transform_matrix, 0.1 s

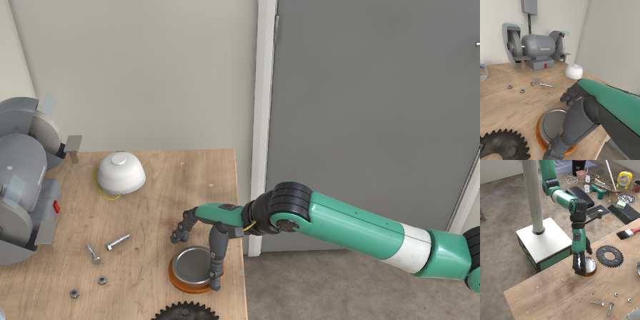R 777 -150 922, 37 17 -91, 54 -84 6, 117, tips 22 -11 153, 30 127 154, 6 127 154. Camera 740 522 1760, -5 -76 -65, -100 6 2
matrix: 0.756 0.541 0.369 0.777 0.517 -0.839 0.170 -0.150 0.402 0.063 -0.914 0.922; gripper: 0.117; thumb: 0.022 -0.011 0.153; index: 0.030 0.127 0.154; middle: 0.006 0.127 0.154

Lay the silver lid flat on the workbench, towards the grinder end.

matrix: 0.755 0.539 0.373 0.779 0.516 -0.840 0.170 -0.148 0.404 0.064 -0.912 0.914; gripper: 0.116; thumb: 0.021 -0.011 0.153; index: 0.030 0.127 0.155; middle: 0.006 0.126 0.154
